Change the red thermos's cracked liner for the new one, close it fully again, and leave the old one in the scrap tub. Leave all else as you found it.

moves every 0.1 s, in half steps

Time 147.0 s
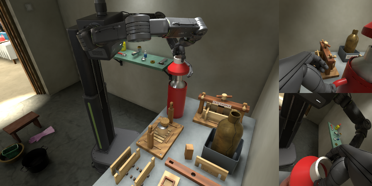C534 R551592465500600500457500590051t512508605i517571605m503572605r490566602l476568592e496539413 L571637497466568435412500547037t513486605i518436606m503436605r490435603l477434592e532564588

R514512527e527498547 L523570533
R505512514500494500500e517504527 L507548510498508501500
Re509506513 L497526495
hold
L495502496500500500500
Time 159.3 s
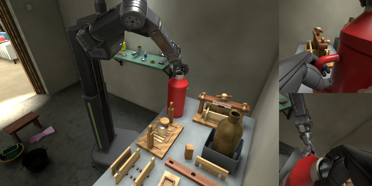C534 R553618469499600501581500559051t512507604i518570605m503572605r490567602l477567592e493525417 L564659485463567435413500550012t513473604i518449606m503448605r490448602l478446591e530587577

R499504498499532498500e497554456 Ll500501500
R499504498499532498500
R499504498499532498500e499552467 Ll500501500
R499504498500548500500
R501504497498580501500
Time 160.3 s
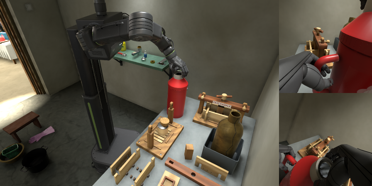C534 R554619469499600502593502464051t513507604i518570605m503571605r490566602l477567592e500538420 L563659485463567435413500550012t513473604i518449606m503448605r490448602l477446591e530586577

R498506497498640501500e542462646 Ll500502500
R501504497498630501500e533470640
R499504498497614499500e524490612
R499502498497584499500e516502579 Ll500501500
R498502497498550501500
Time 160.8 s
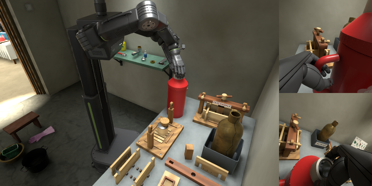C534 R554619468500600501526501403051t512507604i518570605m503572605r490567602l477567592e506533443 L564659485463567435413500550012t513473604i518449606m503448605r490448602l477447592e530586577

hold
hold
R497504499
Ll501501500
R497498499
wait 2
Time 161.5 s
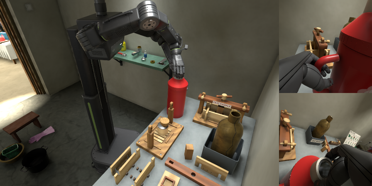C534 R554619468500600501516501401051t512508604i518570605m503572605r490567602l477567592e507533446 L564659485463567435413500549012t513473604i518449606m503448605r490448602l477447592e530586577

hold
R496500498t503520498i499489499m501494499
Rt501508500i500495500m500498500r500499500 Ll499500500
Rt500499500i500501500m500501500r500501500 Ll499500500
Rt500499500l500501500 Ll500499500
Rt500499500i500502500m500502500r500502500l500503500 Ll501500500
Rt500498500i500502500m500502500r500503500l500504500
Rt500495500i500505500m500505500r500506500l500505500
Rt500490500i500509500m500510500r500514500l500511498
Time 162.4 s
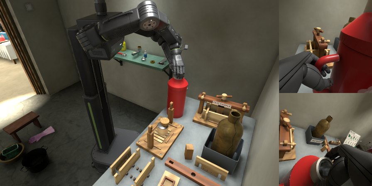C534 R554619468499600501516501401061t512503605i518575605m503576605r490572602l476572592e507533446 L564659485463567435413500549012t513473604i518449606m503448605r490448602l477446592e530586577

Rt501487499i500514499m500514500r500517500l500513496
Ri500510499m500510500r500512500l500511496
Rr500507500l500507496 Ll499500500
Rr500503500
Rm501500500
hold
hold
Ll501500500
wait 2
R499498498500498500500
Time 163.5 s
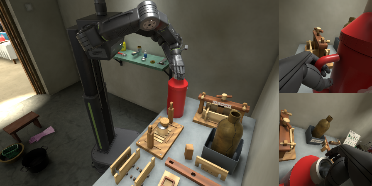C534 R554619468499600501516501401081t513491604i518587605m504588605r489588602l477584588e507533446 L564659485463567435413500549012t513473604i518449606m503448605r490448602l477446592e530586577

R496500498500480500500e499504484
R496502498502456499500
R496502498501422497500
R496500498502396499500
R493500500502378499500e474504399
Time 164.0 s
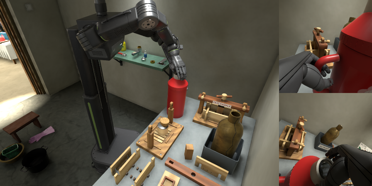C534 R554619468500600501549501413081t513491604i518587605m504588605r489588602l477584588e505531439 L564659485463567435413500549012t513473604i518449606m503448605r490448602l477446592e530587577

R490500500500372500500e468532369
R493498497501370497500e460538365
R495498496501368497500e451538373
R495498496501368497500
R494496499502368499500e448530407
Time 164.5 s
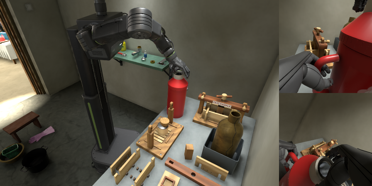C534 R554620468499600500599501486081t513491604i518587605m504588605r489588602l477585587e497536415 L564659485463567435413500549012t513473604i518449606m503448605r490448602l477446592e530586577

R494496499502378499500e456524429
R494498499503388498500e468514454
R496498498503398498500
R501496497503406498500
R504494499502414496500
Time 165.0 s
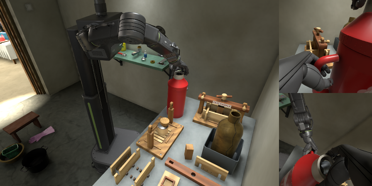C534 R552620468498600499579502562081t513491604i518587605m504588605r489588602l477585587e491537406 L564659485463567435413500549012t513473604i518449606m503448605r490448602l477446592e530587577

R503494501505416497500
R497498499503402498500
R494498499503386498500e516606501
R494498499503374498500
R494496502504370499500
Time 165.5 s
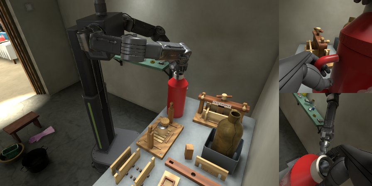C534 R553619467500600499520501598081t513491603i518587605m504588605r489588602l477585587e492556404 L564659485463567435413500549012t513473604i518449606m503448605r490448602l477446592e530587577

R495498503504382499500e556542573
R495500503503400501500
R499518506502432499500e544510567
R505540507e533514555
R508550504
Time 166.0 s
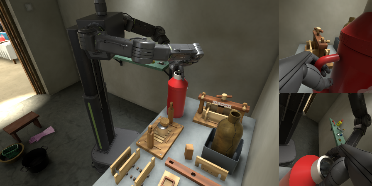C534 R553622468499600502458498591081t513491603i518587605m504588605r489588602l477585587e501562416 L564659485463567435413500549012t513473604i518449606m503448605r490448602l477446592e530587577

R504548502
R500542500
R497538499
R497530499t500502501
Rt500505502
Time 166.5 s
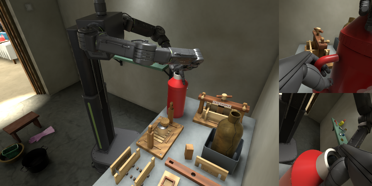C534 R554628469500600502457498590081t512486602i518590604m504589605r489588602l477585587e502565419 L563659485463567435413500549012t513473604i518449606m503448605r490448602l477445592e530586577

Rt500507502
Rt501509503i499496502m500497501
R496522498497500499500t501510503i499495502 Ll500502499
Rt501511504i499494502
Rt501512504i500492502m500496501
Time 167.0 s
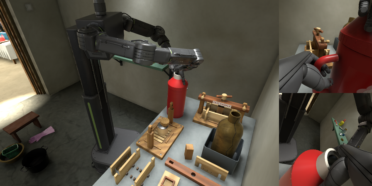C534 R554628469500600501457499590081t512486602i517591603m503590605r489588602l477585587e502566420 L563659485463567435413500550012t513473604i518449606m503448605r490448602l476446591e530587577

Rt501513504i500492502
Rt501514504i500491503
Rt502515504i500489503m500495501e496530501 Ll501501500
Rt502516504i500487504m500494501e496540501
Ri500485504e490554500
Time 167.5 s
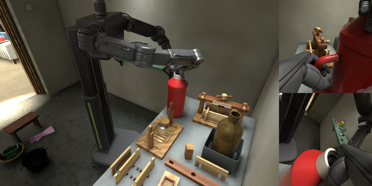C534 R554628469500600502457498590081t512486602i518590604m503589605r489588602l477585587e502568419 L563659485463567435413500550012t513473604i518449606m503448605r490448602l477446592e530587577

R498524497497508499500i500484504m500494501
R498530497497524499500t501515504m500494501
R499534496497554499500m500494501
R498534494497590499500t502514504m500493501
R499534491497620502500t502513504 Ll501502500
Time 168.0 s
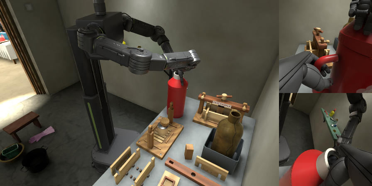C534 R554629469500600501488499599081t512486602i518589604m503589605r489588602l477585587e497572413 L563659485463567435413500550012t513473604i518449606m503448605r490448602l477446592e530587577

R498534489497638502500t502513503i499484503
R496534491497638502500t502512503e452460434
R494534492498628501500t501511503e474438459
R491534494499616503500t501509502m500491502 Ll501503500
R489534495501616504500m500490502
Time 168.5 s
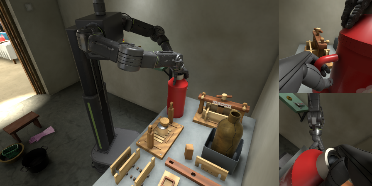C534 R554629468500600500571500571081t512487602i518590603m503590604r489588602l477585587e489563401 L563659485463567435413500550012t513473604i518449606m503448605r490448602l477446592e530587577

R491534497501620504500t501508502i499484504
R492534496499632503500m501489502 Ll501503499
R492532496498640501500e527560539
R491532497498634501500i499483504m501488502e544538557 Ll501502499
R492532498498618501500e555508569
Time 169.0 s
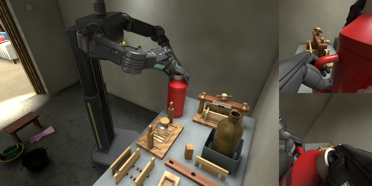C534 R553629467501600501599499489081t511487602i518590603m503590605r489588602l477585587e491567404 L563659485463567435413500550012t513473604i518449606m503448605r490448602l477447592e530586576

R492532498499596503500t503508502m501487502e556482571
R492532498499576503500e549468564
R492532498501562504500e544466564
R493532500501556504500m501487502e542458564
R493532500501546504500m502486502e534464559
